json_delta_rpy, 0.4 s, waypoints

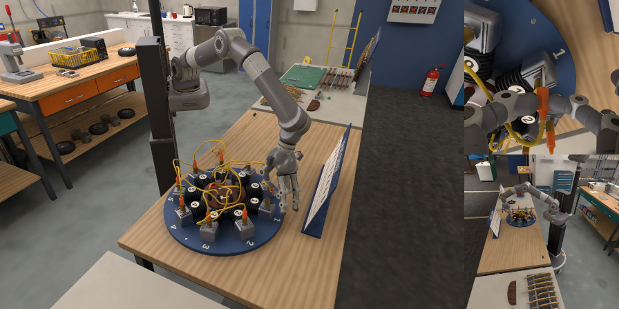R 329 -650 973, -22 -11 -97, 38 -92 1, 8, tips 0 -15 157, 30 95 176, 0 16 161, -30 96 176. Base. Camera 66 -1372 1644, 13 82 -56, 99 -16 0

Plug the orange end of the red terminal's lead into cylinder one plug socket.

{"arm": {"position": {"x": -15.2, "y": -3.6, "z": 20.7}, "rotation": {"roll": -9.6, "pitch": 20.6, "yaw": -2.2}, "grip": 0.00, "thumb": {"thumb_x": 0.0, "thumb_y": 22.6, "thumb_z": -15.1}, "index": {"index_x": 0.0, "index_y": 0.6, "index_z": -0.4}, "middle": {"middle_x": 0.0, "middle_y": -38.6, "middle_z": -31.3}, "ring": {"ring_x": 0.0, "ring_y": -0.4, "ring_z": 0.2}}}
